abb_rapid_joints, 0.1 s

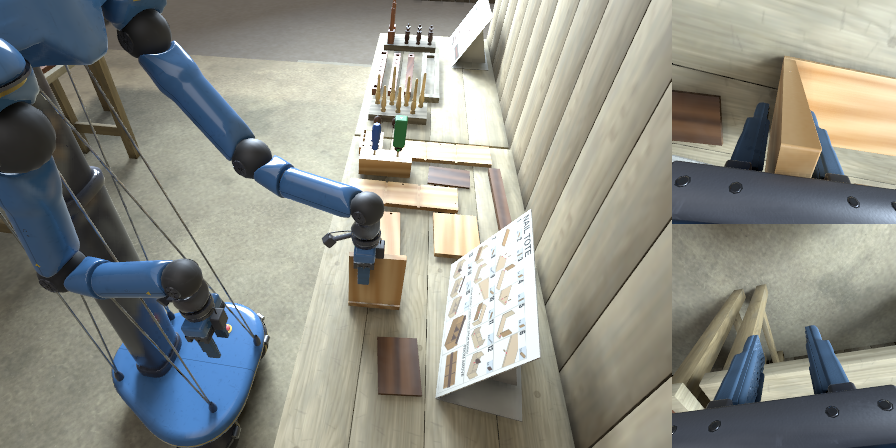R joints 6 -21 130 0 -103 -6, 322 -242 121, 12 -1 -99, 0 100 -1, 41. L joints -21 41 52 0 -93 25, 624 0 133, 1 0 -100, -6 100 -1, 30. Torso joints 717. Base. Camera 676 -707 993, -12 71 -69, 99 17 -1
T_ROB_R: MoveAbsJ [6.2,-20.5,130.5,0.0,-103.1,-6.0], vmax, fine, tool0;
T_ROB_R: g_MoveTo 41.3;
T_ROB_L: MoveAbsJ [-21.5,41.1,52.4,0.1,-93.1,24.9], vmax, fine, tool0;
T_ROB_L: g_MoveTo 29.9;
Set_torso [717.0];
Set_base [0.0,0.0,0.0];

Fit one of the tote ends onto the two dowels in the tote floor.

T_ROB_R: MoveAbsJ [6.3,-19.9,130.0,0.0,-103.5,-6.1], vmax, fine, tool0;
T_ROB_L: MoveAbsJ [-21.4,42.0,46.9,0.1,-89.1,24.9], vmax, fine, tool0;
Set_torso [716.0];
Set_base [-0.1,0.0,0.0];
